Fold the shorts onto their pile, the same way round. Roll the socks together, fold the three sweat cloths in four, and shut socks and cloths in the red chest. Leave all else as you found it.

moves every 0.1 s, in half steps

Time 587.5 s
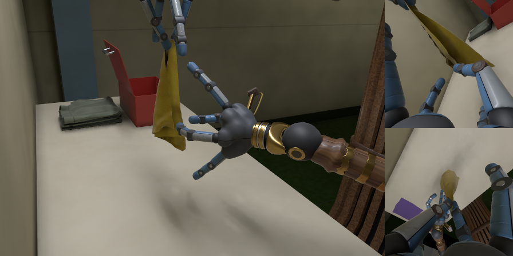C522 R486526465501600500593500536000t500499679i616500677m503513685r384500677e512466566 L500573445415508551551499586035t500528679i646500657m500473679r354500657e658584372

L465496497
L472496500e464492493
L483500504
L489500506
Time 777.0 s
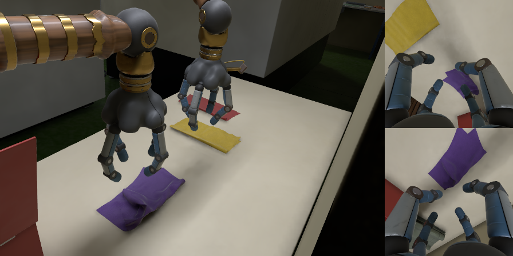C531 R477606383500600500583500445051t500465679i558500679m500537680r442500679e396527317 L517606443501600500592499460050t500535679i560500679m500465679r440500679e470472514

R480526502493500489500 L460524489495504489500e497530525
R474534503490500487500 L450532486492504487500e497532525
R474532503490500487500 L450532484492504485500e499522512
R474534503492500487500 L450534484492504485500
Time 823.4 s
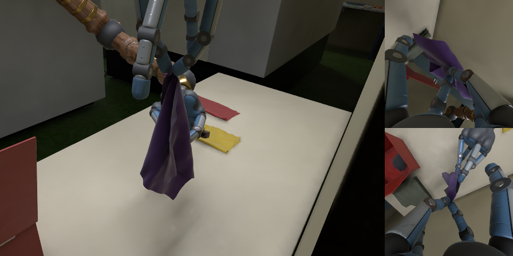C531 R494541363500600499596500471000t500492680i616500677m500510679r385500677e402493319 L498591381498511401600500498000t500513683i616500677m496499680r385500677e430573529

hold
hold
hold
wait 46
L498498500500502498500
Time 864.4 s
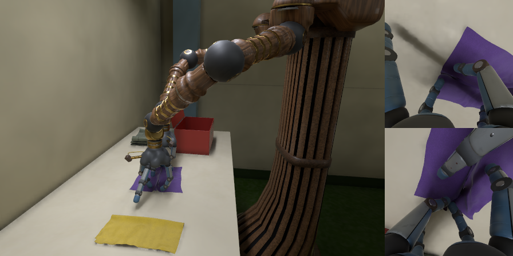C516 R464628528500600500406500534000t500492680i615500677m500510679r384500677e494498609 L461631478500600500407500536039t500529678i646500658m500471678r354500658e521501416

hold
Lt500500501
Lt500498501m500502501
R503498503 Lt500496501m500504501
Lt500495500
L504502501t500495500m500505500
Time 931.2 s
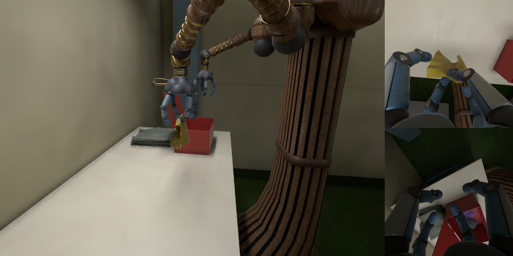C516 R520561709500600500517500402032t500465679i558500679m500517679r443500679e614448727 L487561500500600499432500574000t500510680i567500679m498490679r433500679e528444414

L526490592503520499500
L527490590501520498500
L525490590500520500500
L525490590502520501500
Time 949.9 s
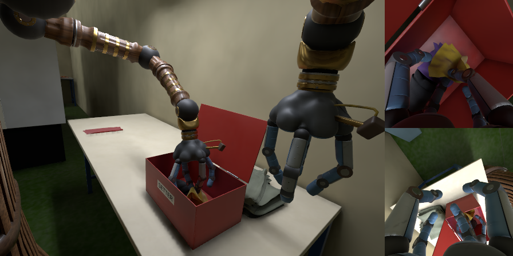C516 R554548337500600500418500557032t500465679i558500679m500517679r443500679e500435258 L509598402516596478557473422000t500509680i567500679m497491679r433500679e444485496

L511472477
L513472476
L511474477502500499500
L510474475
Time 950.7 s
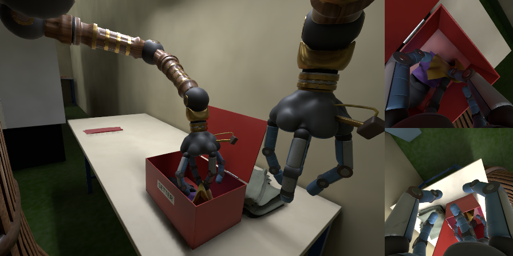C516 R554548337500600500418500557032t500465679i558500679m500517679r443500679e500435258 L515588392515597479557474422000t500509680i567500679m497491679r433500679e451480488

hold
hold
hold
hold
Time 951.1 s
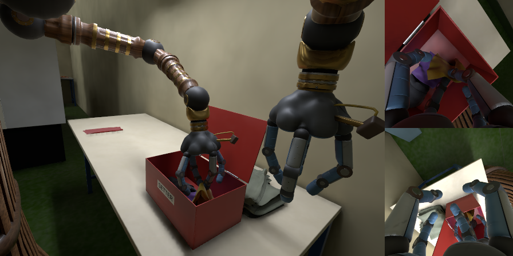C516 R554548337500600500418500557032t500465679i558500679m500517679r443500679e500435258 L515587392515597479557474422000t500509680i567500679m497491679r433500679e451479487

hold
hold
hold
hold
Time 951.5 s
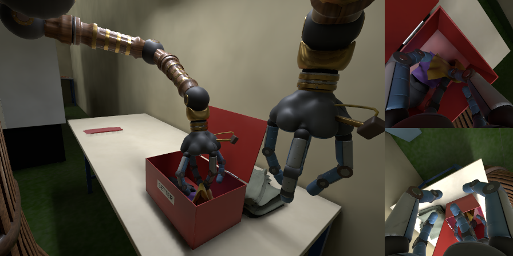C516 R554548337500600500418500557032t500465679i558500679m500517679r443500679e500435258 L515587392515597479557474422000t500509680i567500679m497491679r433500679e451479487

hold
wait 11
Li490500500r509500500
hold
Li490500500r509500500
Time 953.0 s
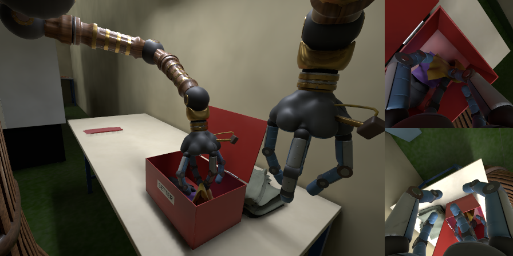C516 R554548337500600500418500557032t500465679i558500679m500517679r443500679e500435258 L515587392515597479557474422000t500509679i561500679m497491679r438500679e451479487

Li491500500r509500500
Lr507500500
hold
hold
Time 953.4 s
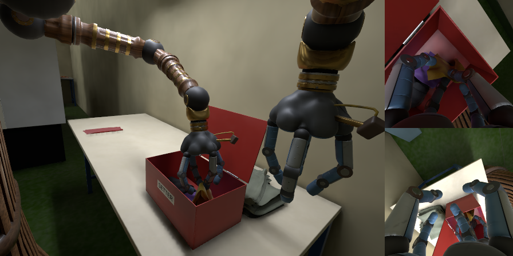C516 R554548337500600500418500557032t500465679i558500679m500517679r443500679e500435258 L515587392515597479557474422000t500509679i553500679m497490679r447500679e451479487

hold
hold
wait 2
L499492494501506497500
L503486488503510496500
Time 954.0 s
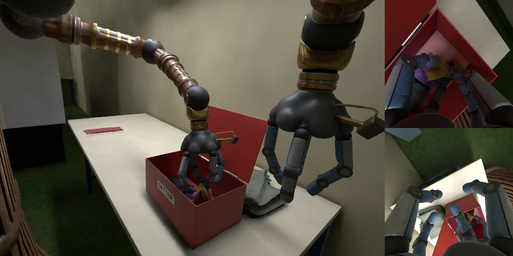C516 R554548337500600500418500557032t500465679i558500679m500517679r443500679e500435258 L515586391515597479554474420000t500509679i552500679m497490679r447500679e451479487

L502484486503512496500
L502486486501512497500
L503484488501512497500
L501486488501512497500
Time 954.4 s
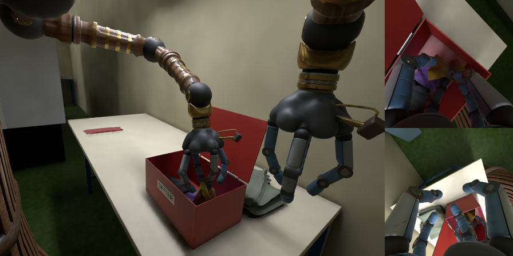C516 R554548337500600500418500557032t500465679i558500679m500517679r443500679e500435258 L517583387515596479546474415000t500509679i552500679m497490679r447500679e453477485

L500492487503512496500
L499498485503512496500
L499502485503512496500
L499504487501512497500
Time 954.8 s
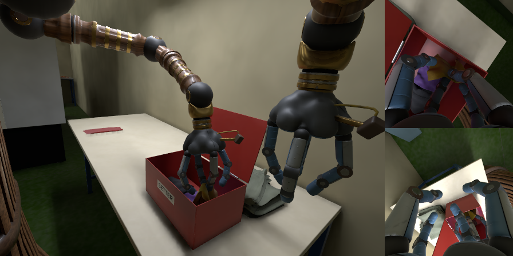C516 R554548337500600500418500557032t500465679i558500679m500517679r443500679e500435258 L517584384515597479537475411000t500509679i552500679m497490679r447500679e454477482

L498502492
L496498497500502500500
hold
hold
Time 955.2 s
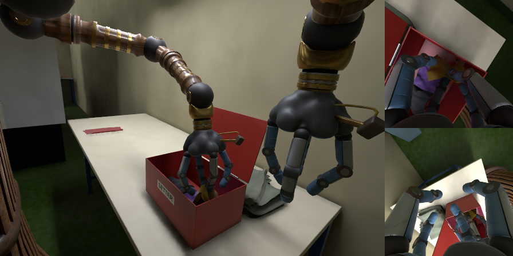C516 R554548337500600500418500557032t500465679i558500679m500517679r443500679e500435258 L517584384515597479536475410000t500509679i552500679m497490679r447500679e454477481

hold
hold
hold
hold
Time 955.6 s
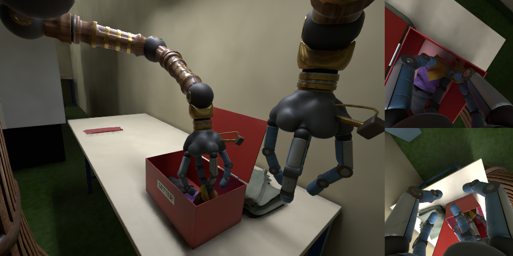C516 R554548337500600500418500557032t500465679i558500679m500517679r443500679e500435258 L517584383515597479536475410000t500509679i552500679m497490679r447500679e454477481

hold
hold
hold
hold
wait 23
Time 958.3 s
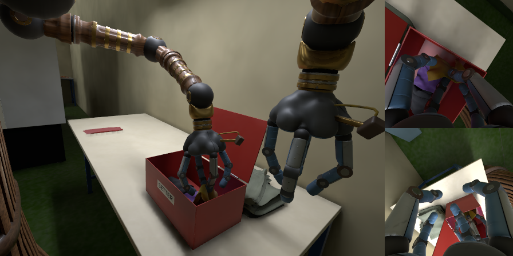C516 R554548337500600500418500557032t500465679i558500679m500517679r443500679e500435258 L517584383515597479536475410000t500509679i552500679m497490679r447500679e454477481

hold
hold
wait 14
L496506502
L497514504
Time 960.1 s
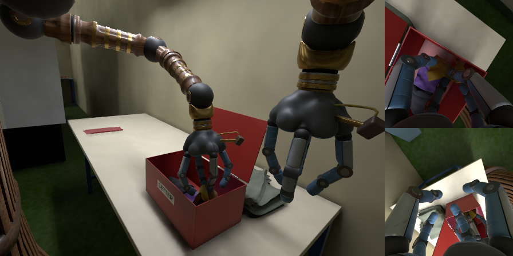C516 R554548337500600500418500557032t500465679i558500679m500517679r443500679e500435258 L517584384515597479536475410000t500509679i552500679m497490679r447500679e454477481

L497516504
L497516504
L497516504
L497516504
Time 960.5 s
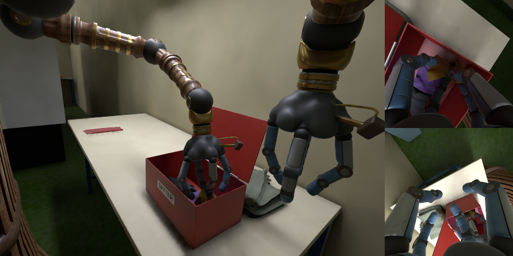C516 R554548337500600500418500557032t500465679i558500679m500517679r443500679e500435258 L517589384515597479536475410000t500509679i552500679m497490679r447500679e454480480

L497510508500494500500
L500504513498488501500
L501500515496486502500
L499500516497486504500
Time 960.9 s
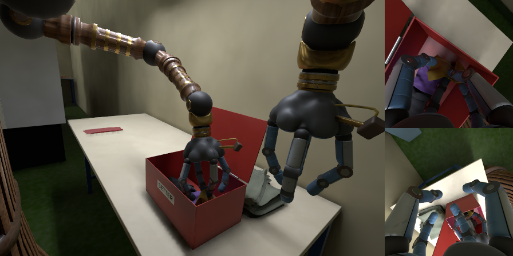C516 R554548337500600500418500557032t500465679i558500679m500517679r443500679e500435258 L517590387515596479542474413000t500509679i552500679m497490679r447500679e453481482

L500500518499486503500
L501502517499486503500
L501502515497486504500e499500503
L501500515497486504500e496500506
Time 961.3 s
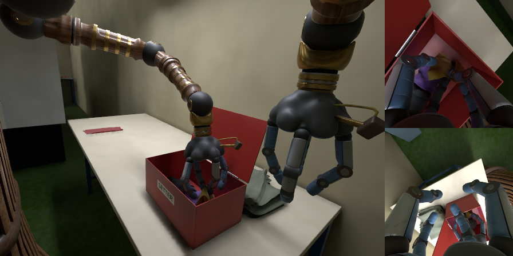C516 R554548337500600500418500557032t500465679i558500679m500517679r443500679e500435258 L518591390515597479552474419000t500509679i552500679m497490679r447500679e452481484

L501500515499488503500
L498502514499488503500
L498500510498492501500
hold
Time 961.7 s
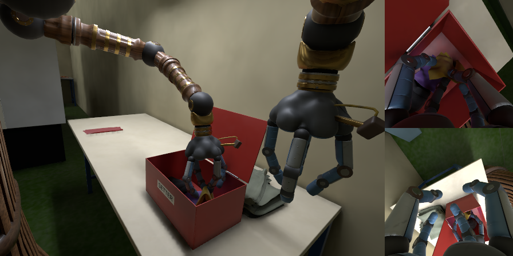C516 R554548337500600500418500557032t500465679i558500679m500517679r443500679e500435258 L519592393515597479559474424000t500509679i552500679m497490679r447500679e451482486

hold
hold
hold
hold
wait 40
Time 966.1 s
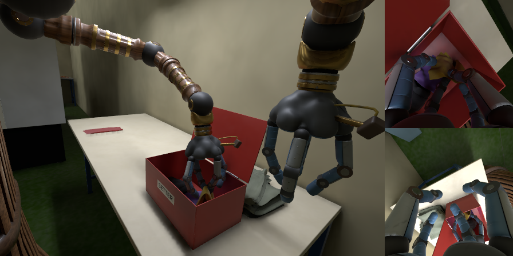C516 R554548337500600500418500557032t500465679i558500679m500517679r443500679e500435258 L519592393515597479559474424000t500509679i552500679m497490679r447500679e451482486

L487500501501508497500
L478502501502514495500
L477502502502516495500
L478502504502518495500
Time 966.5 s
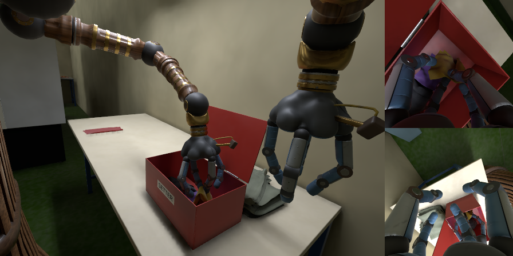C516 R554548337500600500418500557032t500465679i558500679m500517679r443500679e500435258 L515592394516596478550473418000t500509679i552500679m497490679r447500679e450481488

L478502504500518496500
L478502504501516497500
L482506509
L487508515498498501500
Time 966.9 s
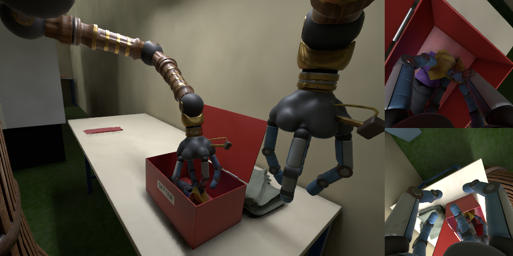C516 R554548337500600500418500557032t500465679i558500679m500517679r443500679e500435258 L511594395516596478542473414000t500509679i552500679m497490679r447500679e449481490

L488510517498494501500
L489510519497492499500
L489510519497492499500
L487510519498494501500
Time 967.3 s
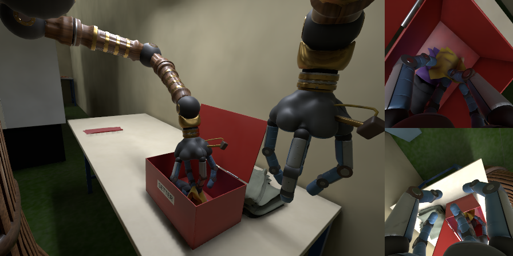C516 R554548337500600500418500557032t500465679i558500679m500517679r443500679e500435258 L509596399517596477547471417000t500509679i552500679m497490679r447500679e446483494

L486510518498494501500
L488510517498494501500
L490510516498494501500
L492512515498496501500
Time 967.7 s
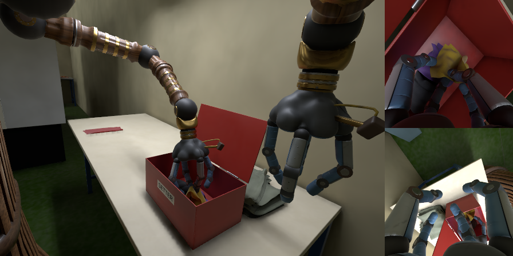C516 R554548337500600500418500557032t500465679i558500679m500517679r443500679e500435258 L508599403517596476551471419000t500509679i552500679m497490679r447500679e444485497

L492512515498496501500
L493512514498496501500
L493514512497496499500
L491514513497496499500
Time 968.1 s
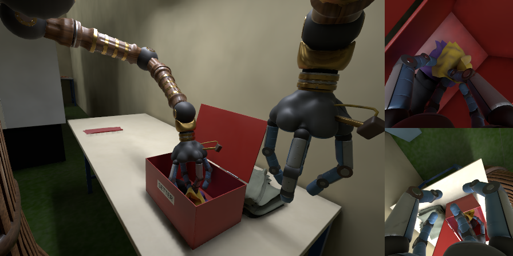C516 R554548337500600500418500557032t500465679i558500679m500517679r443500679e500435258 L506602406518595475554469421000t500509679i552500679m497490679r447500679e441487500

L491512513498496501500
L492512515500496500500
L491516513500496500500
L488518512
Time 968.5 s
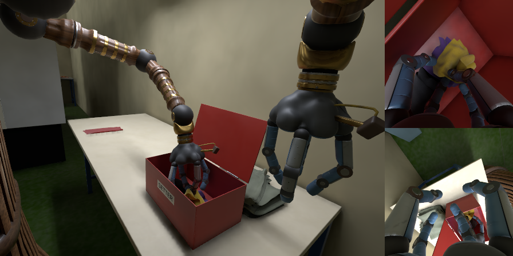C516 R554548337500600500418500557032t500465679i558500679m500517679r443500679e500435258 L505606409518595475556469423000t500509679i552500679m497490679r447500679e439489502

L486518513
L487516510
L492510506
hold
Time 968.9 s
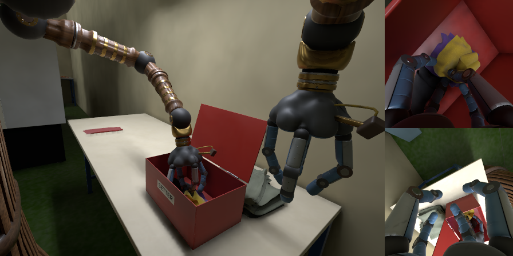C516 R554548337500600500418500557032t500465679i558500679m500517679r443500679e500435258 L503609411518595475556469423000t500509679i552500679m497490679r447500679e438491503

hold
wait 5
Lt500485490m503522485
Lt500507500m503495501
hold
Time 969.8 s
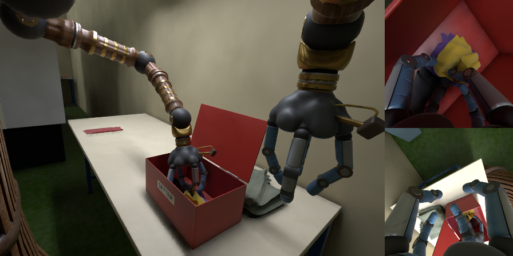C516 R554548337500600500418500557032t500465679i558500679m500517679r443500679e500435258 L503609411518595475556469423001t500511678i552500679m498490678r447500679e438491503

Lt500507500
Lt500507500m501495501
Lt500507499m500495500
Lt500508500m500495501
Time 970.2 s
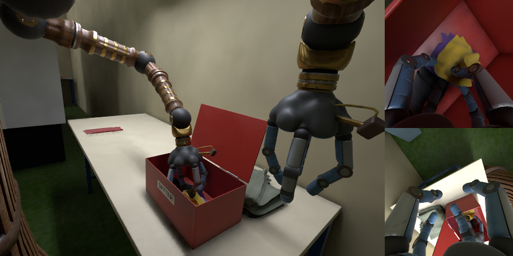C516 R554548337500600500418500557032t500465679i558500679m500517679r443500679e500435258 L503609411518595475556469423017t500520678i552500679m500484679r447500679e438491503

Lt500508501m500495501
Lm500497500
hold
hold
hold
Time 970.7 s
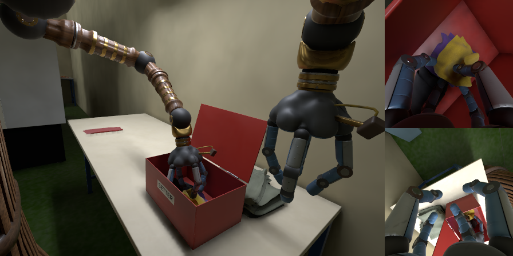C516 R554548337500600500418500557032t500465679i558500679m500517679r443500679e500435258 L503609411518595475556469423027t500527679i552500679m500480679r447500679e438491503

L495492503
L494484505
L492482506503500501500
L491482504
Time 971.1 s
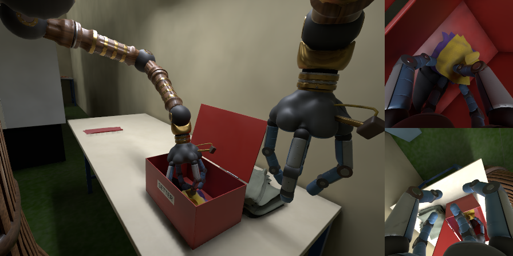C516 R554548337500600500418500557032t500465679i558500679m500517679r443500679e500435258 L502606412517596476556470423027t500527679i552500679m500480679r447500679e437489504

L494472501504500503500
L496460500504500505500
L496456500506500504500
L493460499506500504500
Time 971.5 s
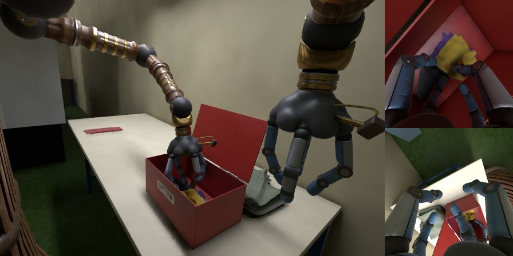C516 R554548337500600500418500557032t500465679i558500679m500517679r443500679e500435258 L502598412515597480557475422027t500527679i552500679m500480679r447500679e439483504

L496474500
hold
hold
hold
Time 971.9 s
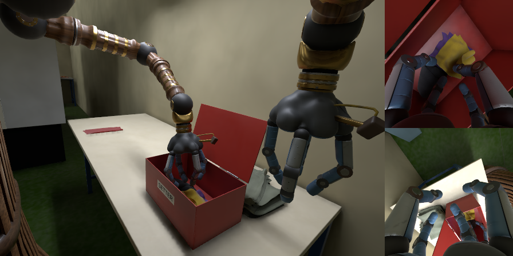C516 R554548337500600500418500557032t500465679i558500679m500517679r443500679e500435258 L502596412514597480557476422027t500527679i552500679m500480679r447500679e440481504

L498476496504500503500
L500454491510500506500
L501444488511500508500
L503446488510502506500
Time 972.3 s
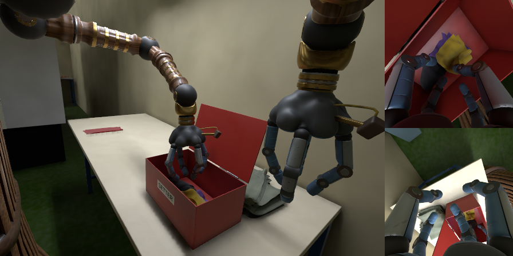C516 R554548337500600500418500557032t500465679i558500679m500517679r443500679e500435258 L502587410510598486558483420027t500527679i552500679m500480679r447500679e443475501

L502446490510502506500
L501450493510500506500
L500468496
L499488498502500504500
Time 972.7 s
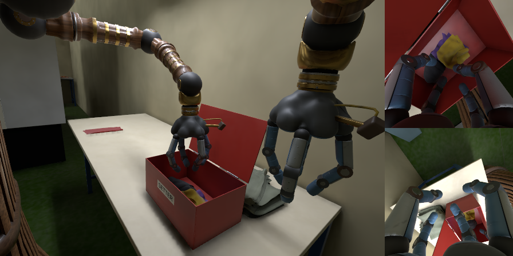C516 R554548337500600500418500557032t500465679i558500679m500517679r443500679e500435258 L503579409507599491558489419027t500527679i552500679m500480679r447500679e446467497

L497498499501500502500
hold
hold
Lt500508500i492500500m500495500r506500501
Lr505500502
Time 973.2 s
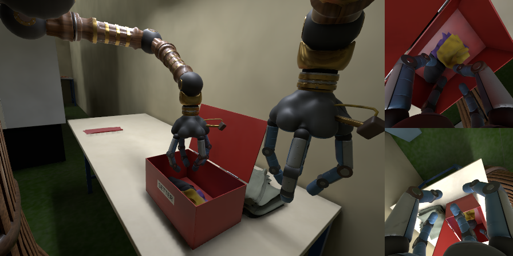C516 R554548337500600500418500557032t500465679i558500679m500517679r443500679e500435258 L503579409506599492558490419029t500528679i551500679m500480679r448500679e447467496

Li492500500m500495500r505500501
Li495500500m500495500r505500501
Lm500495500r505500501
Lm500495500r505500501
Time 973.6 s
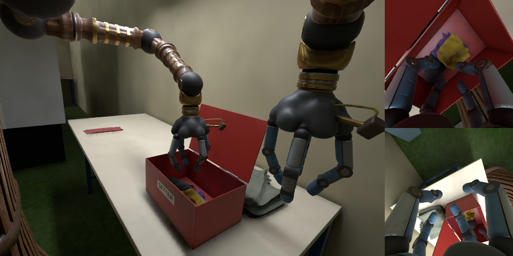C516 R554548337500600500418500557032t500465679i558500679m500517679r443500679e500435258 L503579409506599492558490419042t500535679i543500679m500473679r454500681e447467496

Lm500495500r505500501
Lm500495500r505500501
Lm500495500r505500501
Lr505500501
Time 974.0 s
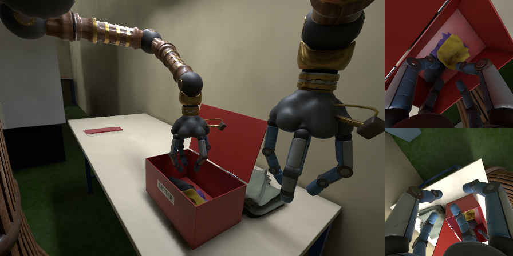C516 R554548337500600500418500557032t500465679i558500679m500517679r443500679e500435258 L503579409506599492558490419047t500535679i543500679m500468679r460500682e447467496

Lr506500500
Lr507500499
L498500501r508500499
L505508496503504501500r508500498
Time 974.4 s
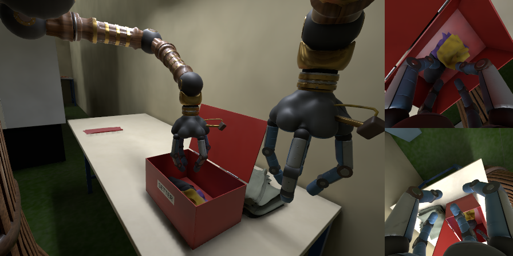C516 R554548337500600500418500557032t500465679i558500679m500517679r443500679e500435258 L503579409506599492558490419049t500535679i543500679m500466679r467500682e447467496

L510516489504510503500r508500498
L513518485504512503500r509500498
L513518485505510502500r508500498
L511518486505510502500r508500498
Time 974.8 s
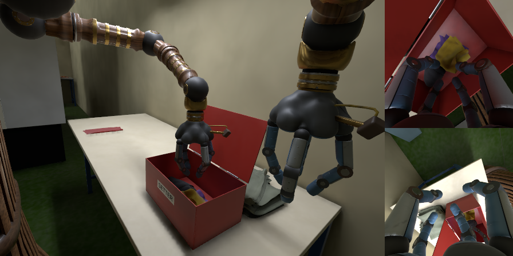C516 R554548337500600500418500557032t500465679i558500679m500517679r443500679e500435258 L506583406503600494552494415049t500535679i543500679m500466679r477500680e450470490

L511518486504510500500r509500497
L514518487504510500500r509500497
L513518485505512502500r509500496
L513518485505512502500r509500496
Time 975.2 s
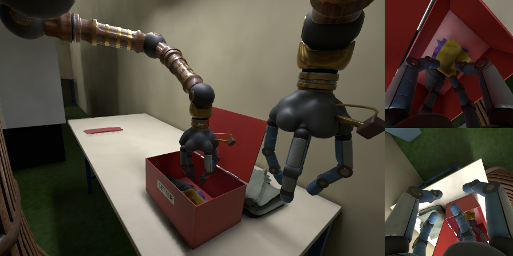C516 R554548337500600500418500557032t500465679i558500679m500517679r443500679e500435258 L509587403501600498545498411049t500535679i543500679m500466679r487500676e454473483

L511518486505510502500r509500496
L506518490r508500496
L501520497r508500496
L500520500r508500496
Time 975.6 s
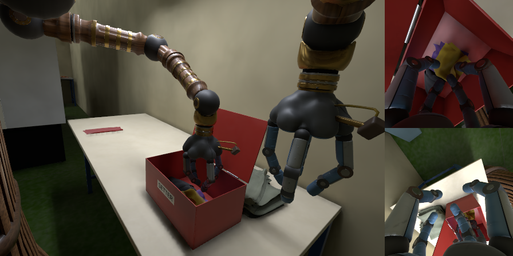C516 R554548337500600500418500557032t500465679i558500679m500517679r443500679e500435258 L512592401499600500541501409049t500535679i542500679m500466679r496500672e456476477

L497520499r507500497
L499520498
L499520498r502500499
L499520498
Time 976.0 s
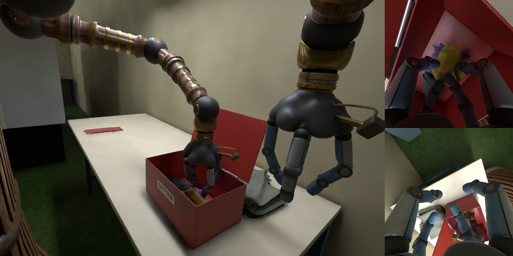C516 R554548337500600500418500557032t500465679i558500679m500517679r443500679e500435258 L512597401500600500541501409049t500535679i542500679m500466679r503500669e456479476

L499520498
L499512498
hold
hold
hold
